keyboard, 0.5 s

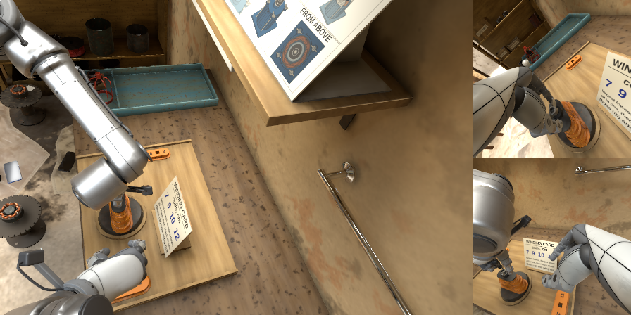R -124 614 244, -25 76 60, 93 1 37, 19, tips 15 26 134, 16 76 135, 6 47 80, -11 43 71. L -178 717 431, -1 100 0, 24 0 -97, 25, tips 14 -22 134, 16 -78 135, 7 -48 80, -11 -43 72. Camera 1674, 14 76 63, 98 -18 0

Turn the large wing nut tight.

R> d1 s1 x1 L> d4 s42 q14
